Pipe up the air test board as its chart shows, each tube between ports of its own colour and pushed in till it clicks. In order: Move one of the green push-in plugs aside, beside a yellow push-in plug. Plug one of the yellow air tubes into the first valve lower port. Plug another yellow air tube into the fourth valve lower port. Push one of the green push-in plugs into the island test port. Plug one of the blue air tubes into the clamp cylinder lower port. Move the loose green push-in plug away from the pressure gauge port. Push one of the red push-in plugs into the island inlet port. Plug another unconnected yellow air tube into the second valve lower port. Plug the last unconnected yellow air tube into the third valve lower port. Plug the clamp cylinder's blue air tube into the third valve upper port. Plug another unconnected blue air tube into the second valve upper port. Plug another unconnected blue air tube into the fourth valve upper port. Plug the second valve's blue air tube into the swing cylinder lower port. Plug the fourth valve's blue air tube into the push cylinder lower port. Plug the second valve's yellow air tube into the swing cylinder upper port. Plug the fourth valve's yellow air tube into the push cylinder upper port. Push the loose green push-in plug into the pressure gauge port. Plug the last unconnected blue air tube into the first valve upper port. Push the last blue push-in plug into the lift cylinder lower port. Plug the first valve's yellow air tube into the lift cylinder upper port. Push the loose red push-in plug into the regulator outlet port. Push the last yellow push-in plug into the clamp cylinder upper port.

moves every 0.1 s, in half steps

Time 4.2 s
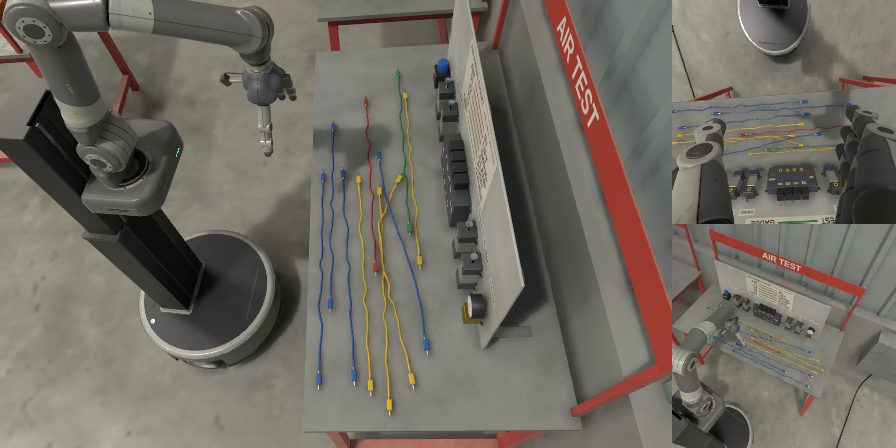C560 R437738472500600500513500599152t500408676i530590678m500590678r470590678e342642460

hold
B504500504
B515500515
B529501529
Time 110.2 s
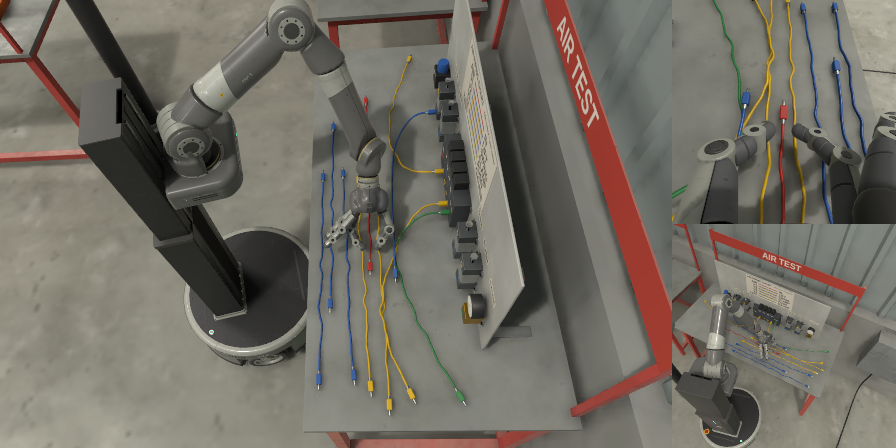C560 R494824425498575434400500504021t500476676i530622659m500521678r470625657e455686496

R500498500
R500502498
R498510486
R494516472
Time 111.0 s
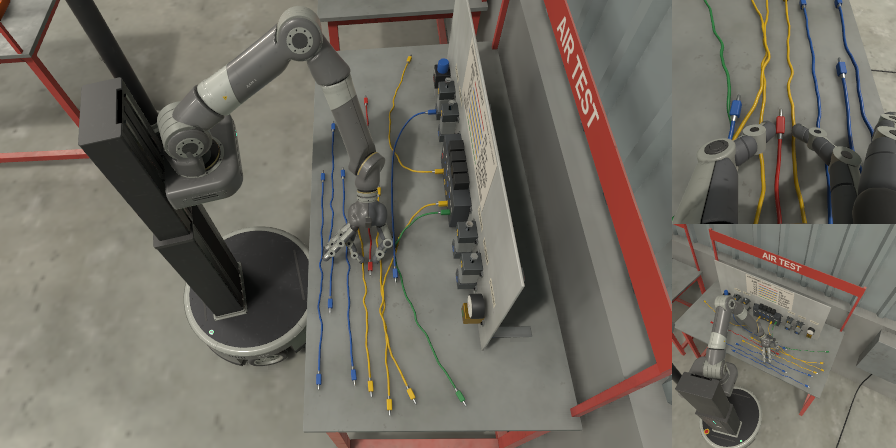C560 R492831417497576435400500504021t500476676i530622659m500521678r470625657e459692494

R492510492
R488504498
R486500502
R488502502
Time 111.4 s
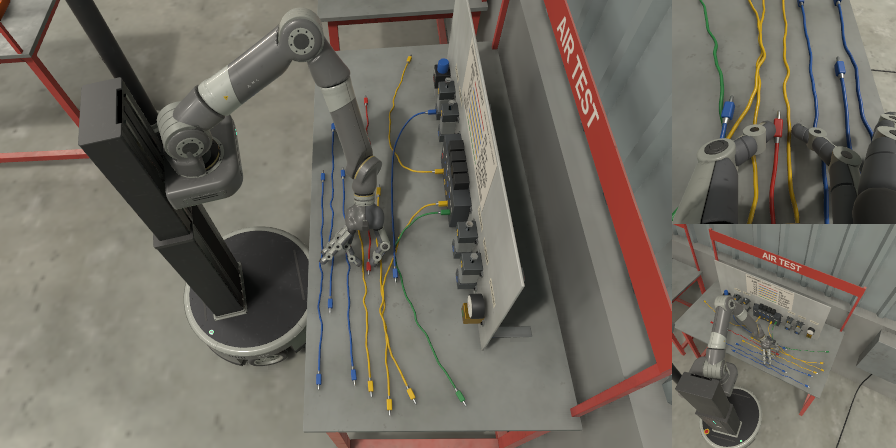C560 R490832416498576435400500504021t500476676i530622659m500521678r470625657e459693495

R494506500
R500512500
R500514500
R498514500
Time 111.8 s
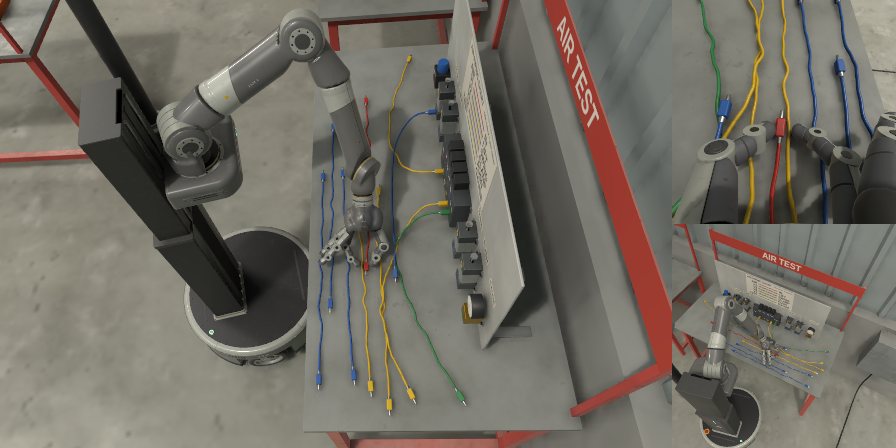C560 R489834416498576435400500503021t500476676i530622659m500521678r470626656e460694495

R500510500500500500500
Rr500497502
hold
Rr500497503
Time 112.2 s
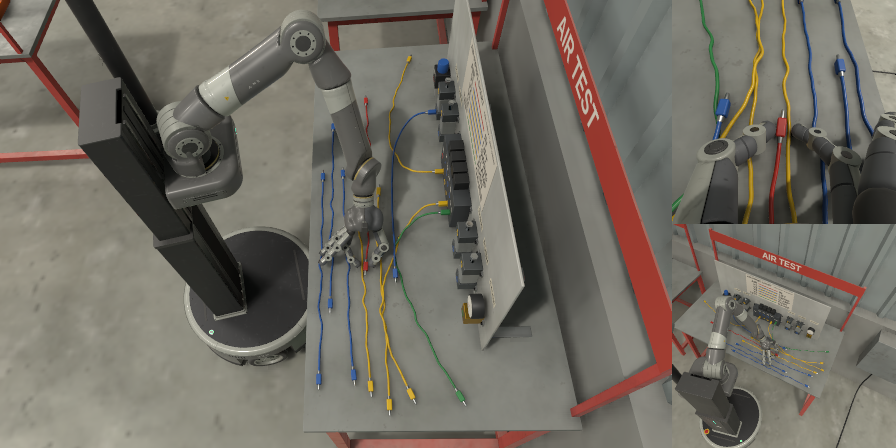C560 R489834416497576435400499503021t500476676i530622659m500521678r470627655e460695495

Rt500505500i500502498m500497501r500497503
Rm500496501r500498503
Rt500506500m500495500
Rt500506500m500494500
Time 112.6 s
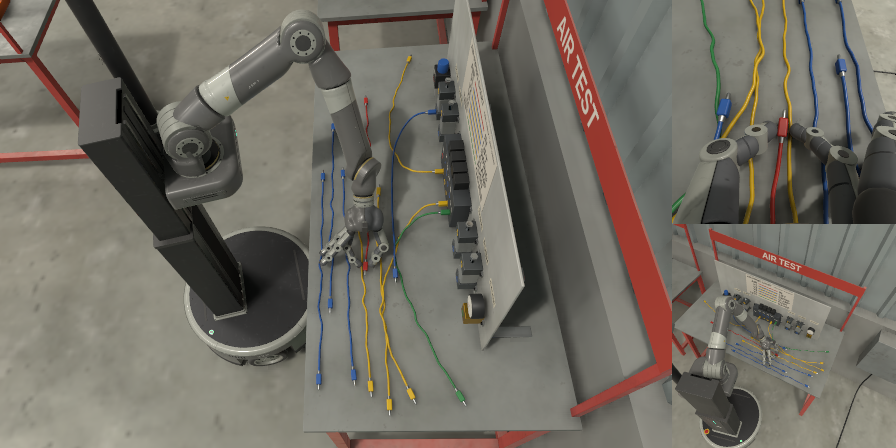C560 R490834416498575434400499503015t500479676i530622660m500517678r470627655e460695495

Rt500506500m500494500
Rt500501500m500494500
Rt500508497m500489496r500498502
Rt500521491i500499500m500471485r500495505
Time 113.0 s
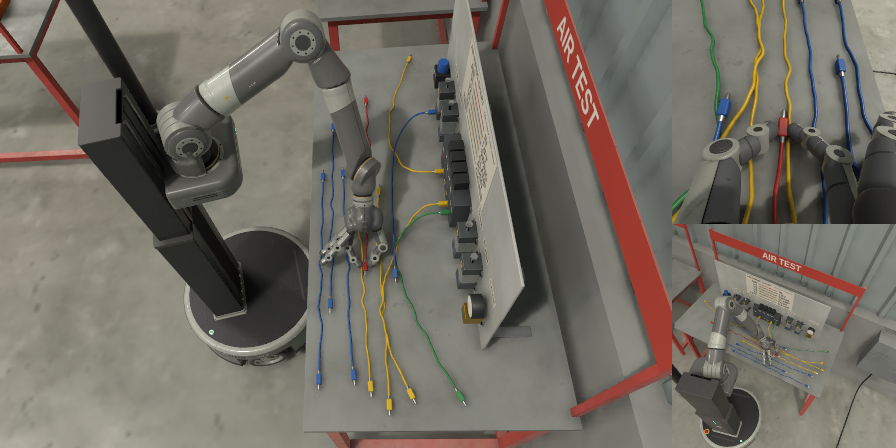C560 R489834416497575434400499503010t500480677i530621660m500514679r470626656e460695495

R498508500t500532484i500496503m500457473r500491508
Rt500533482i500493505m500454469
Rt500532483i500495504r500490508
Ri500497502r500490508
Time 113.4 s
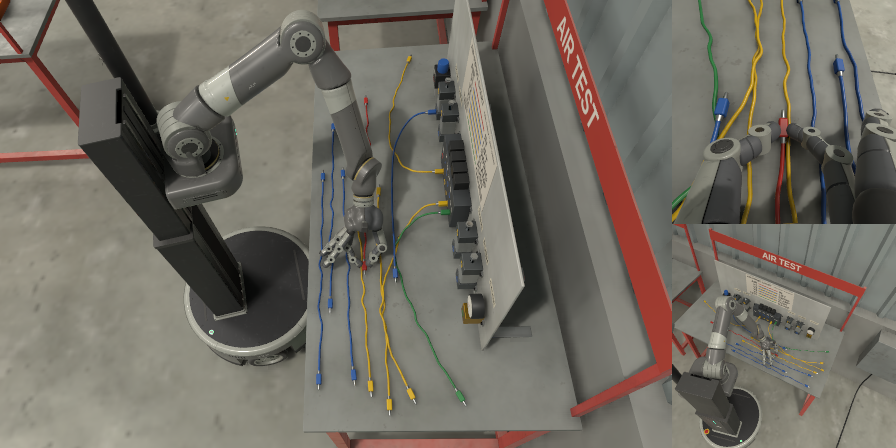C560 R489834416496576435400498504006t500484675i530610669m500513678r470624657e460694494

Ri500499501
Rr500493506
Ri500497502r500493506
Ri500507495r500502498
Ri500509493
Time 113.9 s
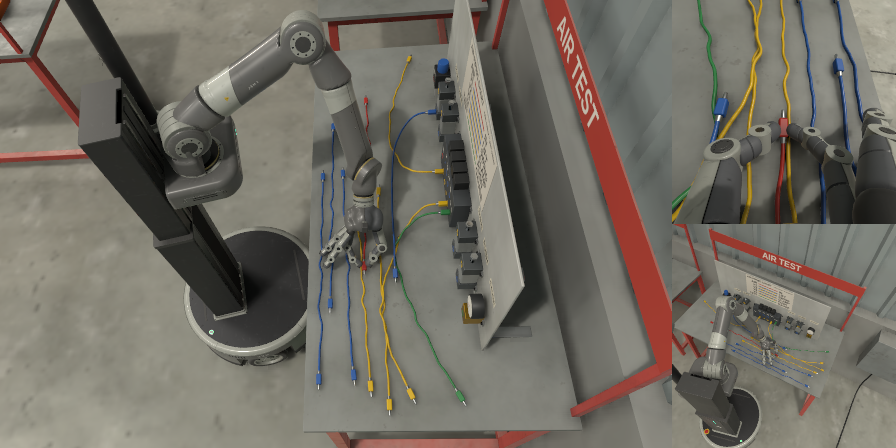C560 R489834416496576435400498504006t500484675i530610669m500513678r470624657e460694494

Ri500509493
Ri500507495
hold
Ri500507494
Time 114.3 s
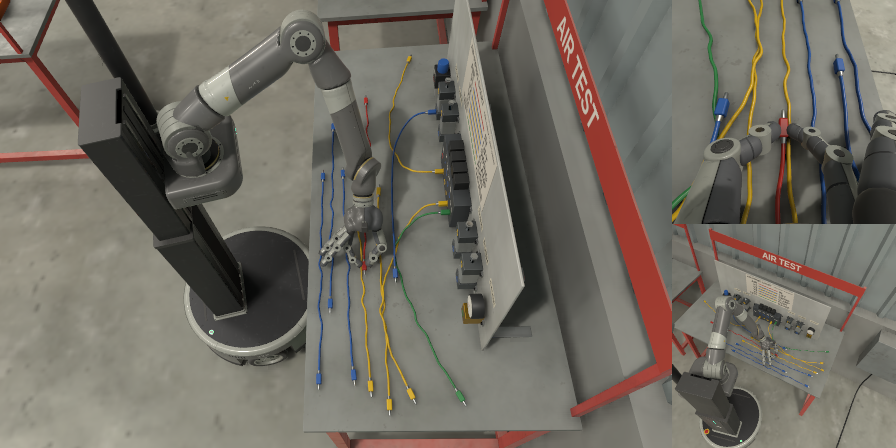C560 R489834416497576435400499503006t500484675i530618662m500514678r470627655e460694495

Ri500508493
hold
hold
hold
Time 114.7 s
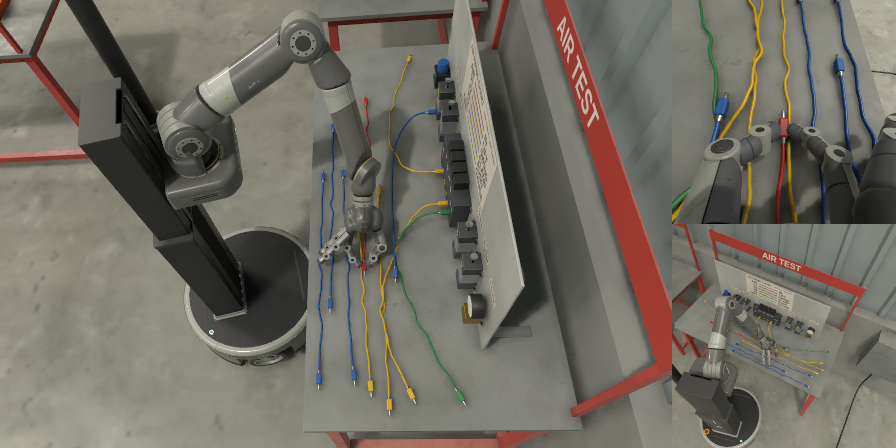C560 R489834416497576435400499503006t500484675i530626656m500514678r470627655e460695495

R502490506
R504472516500500498500
R504466540500498502500
R505472566500498506500
